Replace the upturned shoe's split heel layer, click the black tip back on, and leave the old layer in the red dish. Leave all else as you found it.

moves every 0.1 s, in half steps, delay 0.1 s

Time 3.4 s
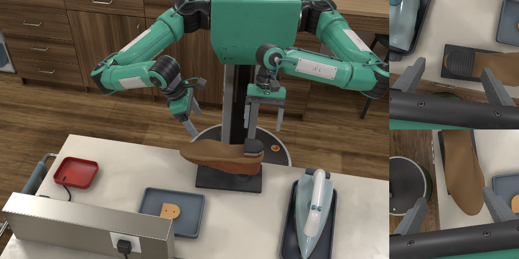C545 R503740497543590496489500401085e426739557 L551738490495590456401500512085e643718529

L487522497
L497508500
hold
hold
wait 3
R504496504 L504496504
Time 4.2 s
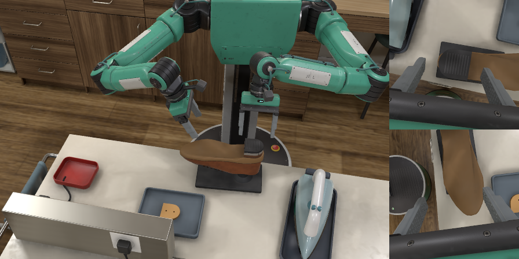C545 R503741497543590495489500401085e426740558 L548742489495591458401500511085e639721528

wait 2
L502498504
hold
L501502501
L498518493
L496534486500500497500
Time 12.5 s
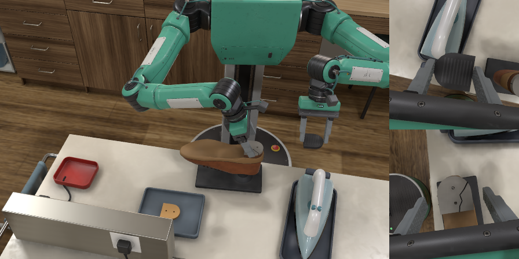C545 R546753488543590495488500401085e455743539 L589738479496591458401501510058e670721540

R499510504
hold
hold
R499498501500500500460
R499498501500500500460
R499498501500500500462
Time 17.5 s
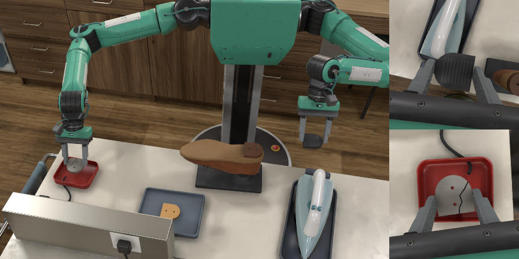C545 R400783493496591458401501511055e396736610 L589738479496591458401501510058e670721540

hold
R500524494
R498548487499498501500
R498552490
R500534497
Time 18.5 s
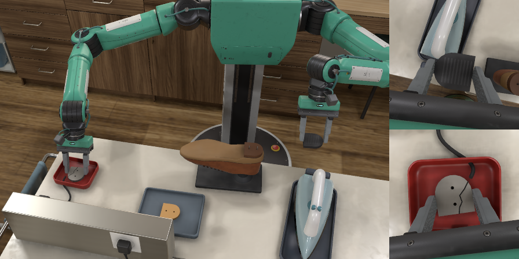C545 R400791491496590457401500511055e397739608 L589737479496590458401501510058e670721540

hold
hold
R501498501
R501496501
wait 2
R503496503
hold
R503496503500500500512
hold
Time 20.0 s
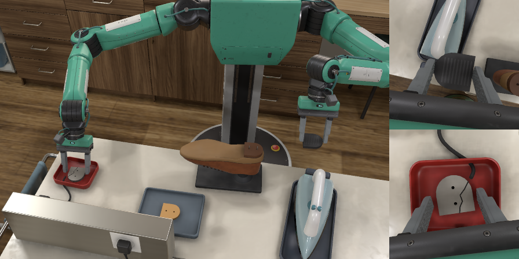C545 R400789491496590457401501511067e397739608 L589738479496591458401501510058e670721540

R565444472500464500500
R597456457500448500500
R610470451500442500500
R612480449500440500500
R612484452499440499500
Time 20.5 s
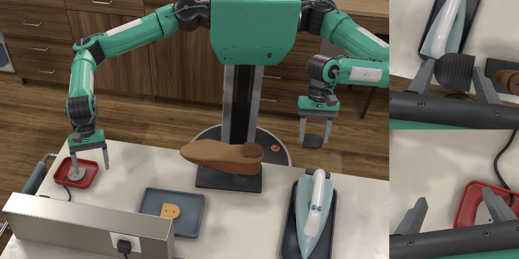C545 R420778481512590459404500473085e401742597 L589738479496591458401501510058e670721540

R612486452497440500500
R612486452499440499500
R612488452500440500500
R611490454500440500500
R611494456499440499500
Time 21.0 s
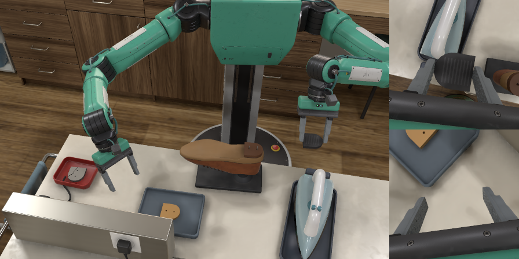C545 R449775468532590471432500426085e413747575 L589738479497590458401501510058e670721540

R611500456499440499500
R604510458499442501500
R593516462499446501500
R575518470499460499500
R553514480499478499500 L500498503
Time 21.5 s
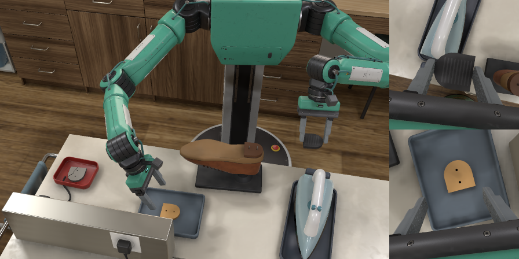C545 R475778456542590490478500403085e433746553 L589738479496591458401501510058e670721540

R531508490500490500500
R513502498
hold
hold
hold
hold
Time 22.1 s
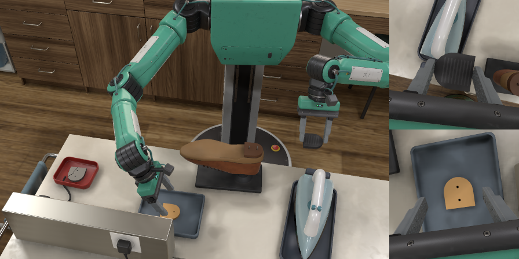C545 R480780453543590493485500401085e441746548 L589738479496590458401501510058e670721540

hold
R500500503
hold
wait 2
R501518499
R502538494499502501500
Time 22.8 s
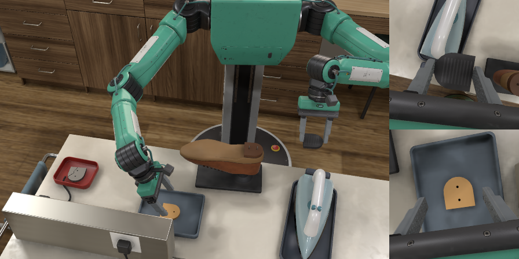C545 R480780453543590493485500401085e440746548 L589738479496590458401501510058e670721540

R504544496
R501534499
R501524501
R500516503
R500506503
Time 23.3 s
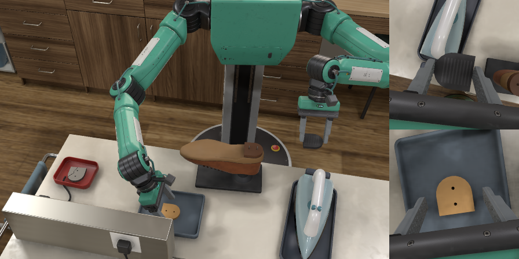C545 R481790452542590493484500401085e442749548 L589738479496590458401501510058e670721540

hold
R500498503499500499460
R500498503499500499460
R500498503500500500471
hold
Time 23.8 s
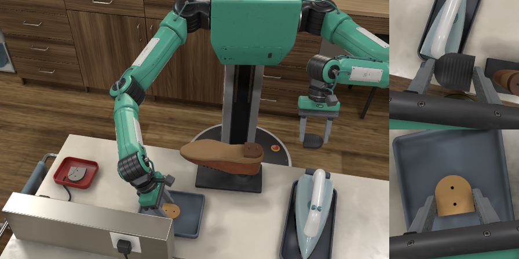C545 R481791452543590492484499401055e442750548 L589738479496590458401501510058e670721540

hold
hold
R506466505
R513436509
R527412518
R540406527
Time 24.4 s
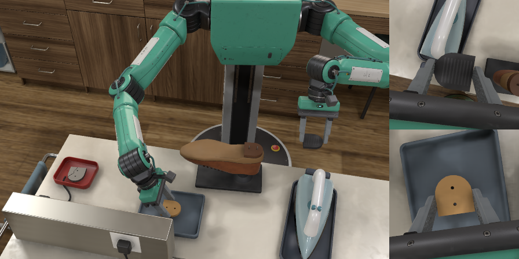C545 R482785452543590492484499401055e441748548 L589738479496591458401501510058e670721540

R550400531500498500500
R554404532
R559410536500498500500
R565418541500496500500
R575432545e520492486
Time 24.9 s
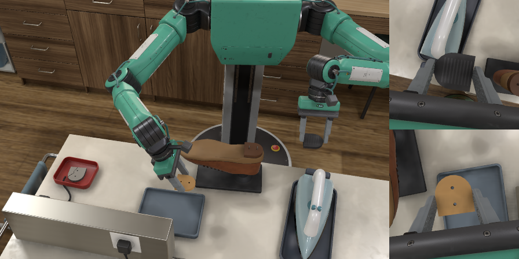C545 R495761460542590493485499401055e440741547 L589738479496590458401501510058e670721540

R584448550
R593468555501498499500
R596480558
R596490558500498500500
R594494557500498500500
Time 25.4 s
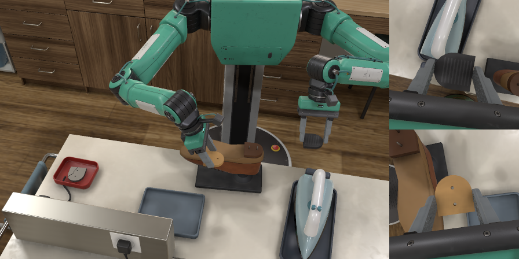C545 R517749473543590494487499401055e444740544 L589738479496591458401501510058e670721540

R587498553
R578500548500498500500
R556502536
R537504525
R518502513
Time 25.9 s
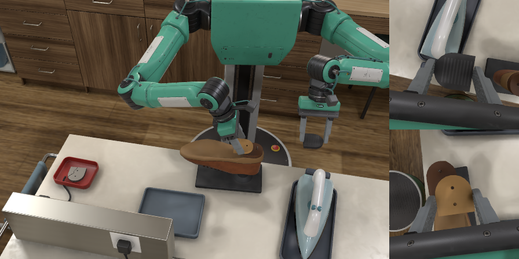C545 R538749485542590494488499401055e451742541 L589738479496590458401501510058e670721540

hold
hold
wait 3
R497500503
hold
hold
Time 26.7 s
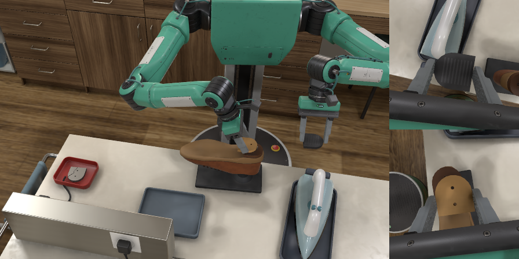C545 R541750486542590494488499401055e452742540 L589738479496590458401501510058e670721540

hold
R515498508499498499500
R528500511
R529504512501498499500
R522504509501498499500
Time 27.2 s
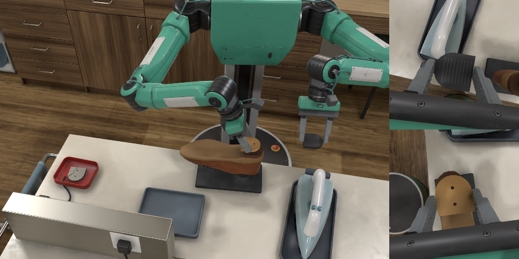C545 R544750487543590494489499401055e454743540 L589738479496590458401501510058e670721540

R510506506
R502506504
R500506503
R500506503
R500510503
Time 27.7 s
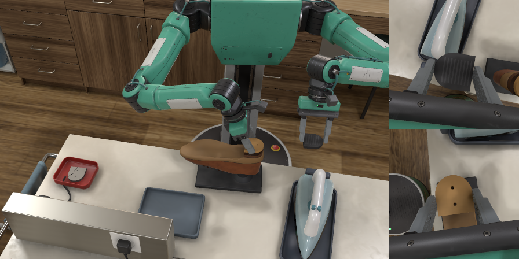C545 R546752488544590495490500401055e455744540 L589738479496590458401501510058e670721540

R499512501
R499510501
R499508501
R499506501
hold
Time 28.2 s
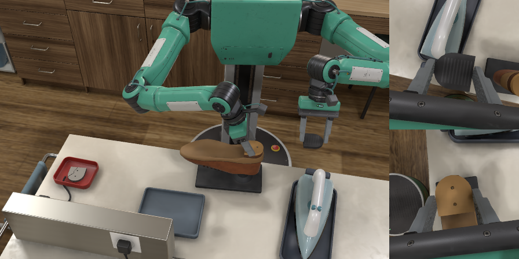C545 R546755488544590495490500401055e455746540 L589738479496590458401501510058e670721540

hold
R500500503500500500512
hold
hold
hold
R495484503 L484498510
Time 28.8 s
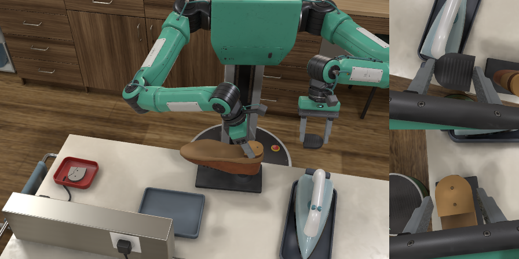C545 R546756488543590495490500401067e455746540 L589738479496591458401501510058e670721540

R489462504 L456500517
R466450508 L425506524
R436454512 L404514530
R410464517 L394520535
R402474520 L392524535
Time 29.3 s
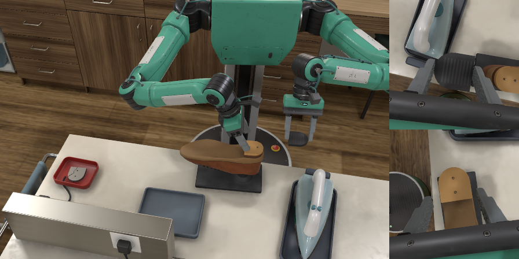C545 R540747489543590495490499401067e450742541 L576739483496590458401501510058e661721535

R404478521e438502536 L400526534
R406482521 L413528529
R415484518 L432526523
R424484516 L453522517
R440486514 L474514512
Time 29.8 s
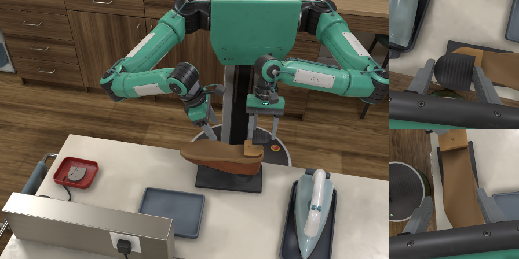C545 R515742494544590495490499401067e433741551 L552747491497590457400501510058e642724529

R458490511
R475494507
L503498503
hold
hold
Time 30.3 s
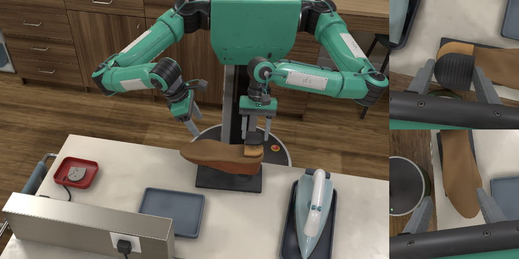C545 R504740496544590495490499401067e427740557 L548749492496590457401501510058e639725528

hold
hold
R506496502
hold
hold
hold
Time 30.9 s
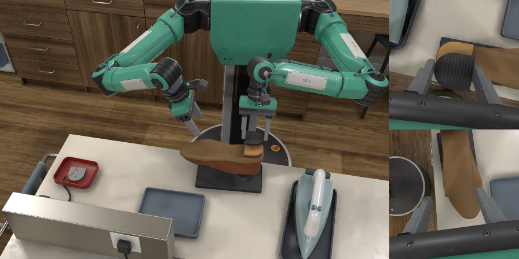C545 R504740496544590495490500401067e427740556 L548749492496590457401501510058e639725528

L502498489
R503498503 L501500477501500501500
L500504476
L500506484
L501506493
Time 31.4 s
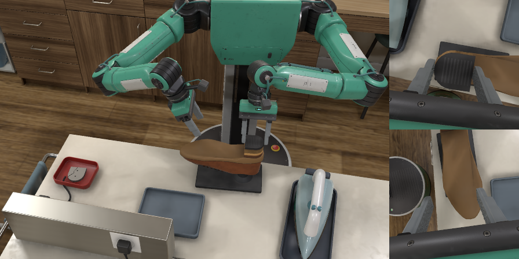C545 R505740496544590495490500401067e427740556 L548750488496591458401500510058e639725528

L503506500
L503506503
L503508503
L501510501
L501512501
